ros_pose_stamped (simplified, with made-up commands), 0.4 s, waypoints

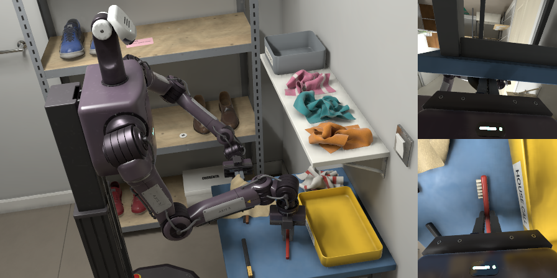R 522 -214 14, 1 0 -100, 97 -25 1, 11. L 419 77 18, -2 -100 0, 100 -2 -1, 2. Base. Camera 240 -1318 1207, 4 82 -57, 99 -12 -9
right_pose: {position: {x: 0.5215, y: -0.2145, z: 0.0143}, orientation: {x: 0.790, y: 0.613, z: 0.001, w: 0.003}}
right_gripper: {position: 0.0112}
left_pose: {position: {x: 0.4189, y: 0.0769, z: 0.0183}, orientation: {x: 0.504, y: 0.498, z: -0.507, w: 0.491}}
left_gripper: {position: 0.0018}
base: {forward: 0.0000, left: 0.0000, turn_left: 0.000}

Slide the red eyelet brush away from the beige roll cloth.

right_pose: {position: {x: 0.5215, y: -0.2144, z: 0.0142}, orientation: {x: 0.790, y: 0.613, z: 0.001, w: 0.002}}
right_gripper: {position: 0.0081}
left_pose: {position: {x: 0.4191, y: 0.0770, z: 0.0182}, orientation: {x: 0.504, y: 0.498, z: -0.507, w: 0.491}}
left_gripper: {position: 0.0034}
base: {forward: 0.0000, left: -0.0001, turn_left: 0.000}
